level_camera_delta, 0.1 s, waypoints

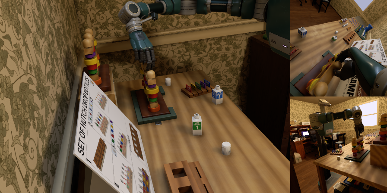R -29 391 1032, -1 100 0, 40 0 -92, 24, tips 13 25 124, 24 64 125, 6 64 125, -10 43 56, -22 42 51. Base. Camera 572, -5 45 89, 100 10 0

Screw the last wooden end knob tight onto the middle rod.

R500500500500589500485t503521494i498491497m500490496r500500500l501499500 B499499500
